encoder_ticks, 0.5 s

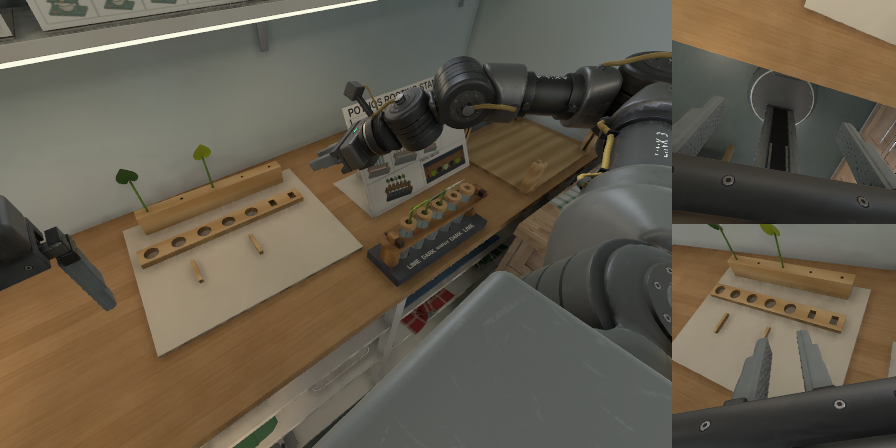R joints 111 80 -112 126 -35 -14 -78, 543 -372 1140, 73 35 -58, 44 -90 1, 26. L joints 145 11 -113 121 -51 41 -157, 380 75 1243, 0 0 -100, 0 -100 0, 110. Torso joints 814. Base. Head -40 46. Camera 112 -52 1511, 53 -45 -72, -64 -77 0
3313,2964,770,3480,1655,1888,1164,26,3702,2178,760,3429,1473,2509,265,110,814,0,0,2048,1593,2572

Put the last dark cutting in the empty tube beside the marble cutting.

3233,2722,749,3370,1796,1750,1229,26,3703,2178,760,3428,1473,2511,264,110,814,0,0,2048,1593,2572
